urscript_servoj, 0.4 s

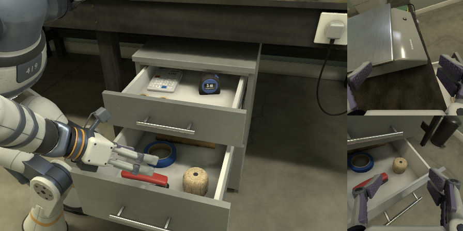R joints 147 36 21 138 -28 47 108, 409 -88 222, 56 57 -60, 80 -55 24, 90. L joints 159 -22 -112 120 -77 108 -106, 437 401 608, 81 5 -59, -11 -97 -23, 120. Torso joints 202. Camera 653 -535 683, -27 78 -57, 95 31 -3
servoj([2.5599, 0.6267, 0.3648, 2.4039, -0.4819, 0.8215, 1.8820]) # right
rq_move(63) # right
servoj([2.7692, -0.3866, -1.9488, 2.0900, -1.3476, 1.8799, -1.8472]) # left
rq_move(0) # left
set_torso([0.202])

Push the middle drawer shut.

servoj([2.6440, 0.8659, 0.0018, 2.4657, -1.0490, 0.6619, 1.7120]) # right
servoj([2.7682, -0.3881, -1.9496, 2.0909, -1.3476, 1.8785, -1.8463]) # left
